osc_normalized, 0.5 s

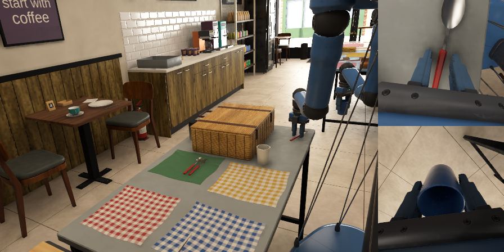R 329 -421 904, 0 0 -100, 19 98 0, 59. L 385 -81 815, 0 0 -100, -99 -11 0, 32. Base. Camera -510 1225 1451, 78 -52 -34, -57 -82 -7

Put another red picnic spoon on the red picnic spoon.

[0.004, -0.003, 0.001, -0.004, -0.010, 0.000, -0.20, 0.001, 0.000, -0.003, 0.000, 0.000, 0.000, 0.45, 0.000, 0.000, 0.000]
